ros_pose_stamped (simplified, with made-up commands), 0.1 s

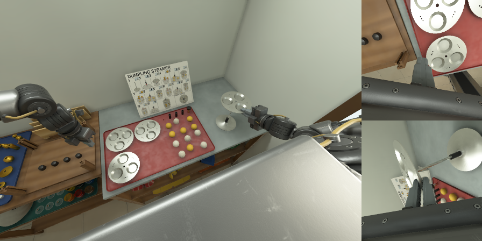R 408 -510 205, 89 1 -47, -47 2 -89, 7. L 521 267 187, 0 0 -100, -50 -87 0, 0. Base. Head -22 54. Camera 118 -27 745, 54 -22 -81, -37 -93 0
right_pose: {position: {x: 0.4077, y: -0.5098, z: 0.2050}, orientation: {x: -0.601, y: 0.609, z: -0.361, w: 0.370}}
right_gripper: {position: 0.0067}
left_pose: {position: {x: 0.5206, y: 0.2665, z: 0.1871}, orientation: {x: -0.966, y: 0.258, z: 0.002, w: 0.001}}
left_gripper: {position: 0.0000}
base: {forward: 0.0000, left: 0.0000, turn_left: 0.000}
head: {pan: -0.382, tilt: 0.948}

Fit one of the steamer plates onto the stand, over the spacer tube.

right_pose: {position: {x: 0.4078, y: -0.5099, z: 0.1838}, orientation: {x: -0.601, y: 0.608, z: -0.362, w: 0.371}}
right_gripper: {position: 0.0000}
left_pose: {position: {x: 0.5205, y: 0.2666, z: 0.1871}, orientation: {x: -0.966, y: 0.258, z: 0.002, w: 0.001}}
left_gripper: {position: 0.0005}
base: {forward: -0.0002, left: 0.0000, turn_left: 0.000}
head: {pan: -0.383, tilt: 0.948}
